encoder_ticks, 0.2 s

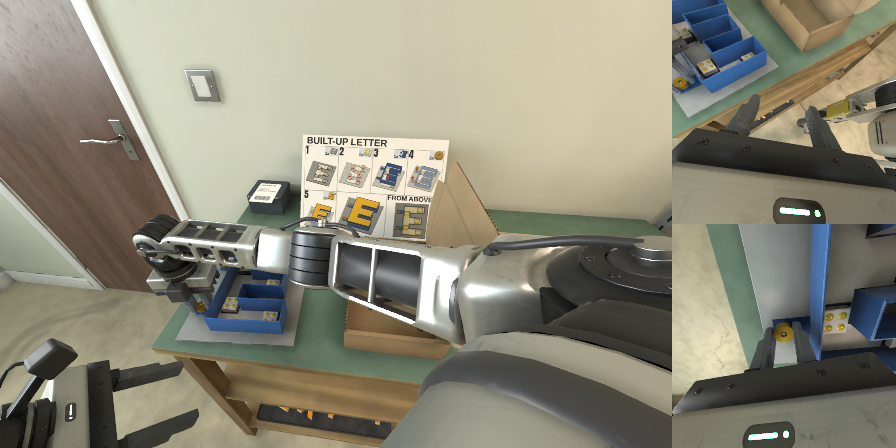R joints 62 -2 -62 44 -130 88 75, 546 -22 29, 0 0 -100, -58 -82 0, 25. L joints 47 54 -68 125 -93 48 -33, 329 36 139, 0 -76 -65, -100 0 0, 64. Torso joints 461. Base. Head -39 39. Camera 106 -54 526, 60 -49 -63, -63 -77 0
2748,2025,1345,2550,573,3045,2902,25,2586,2659,1275,3472,994,2595,1670,64,461,0,0,2048,1602,2493

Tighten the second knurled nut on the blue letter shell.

2741,2017,1375,2544,544,3055,3187,0,2586,2659,1275,3472,993,2594,1670,64,462,0,0,2048,1602,2493
